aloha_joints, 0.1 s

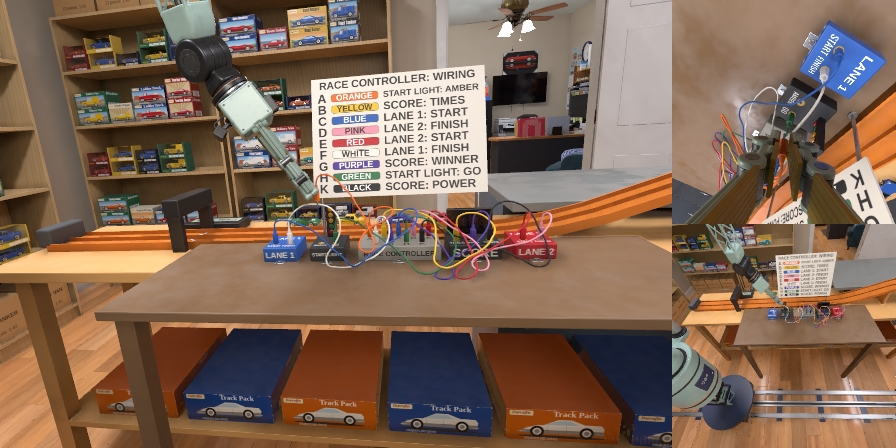R joints -56 39 125 -105 26 136, 555 532 167, 55 7 -83, -33 93 -14, 11. Torso joints 200. Base. Camera 758 -313 303, -16 95 -25, 99 15 -7
[-0.985, 0.673, 2.190, -1.840, 0.453, 2.382, 0.06, 0.200, 0.000, 0.000, 0.000]

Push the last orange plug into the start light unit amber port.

[-0.972, 0.705, 2.216, -2.088, 0.456, 2.708, 0.00, 0.200, 0.000, 0.000, 0.000]
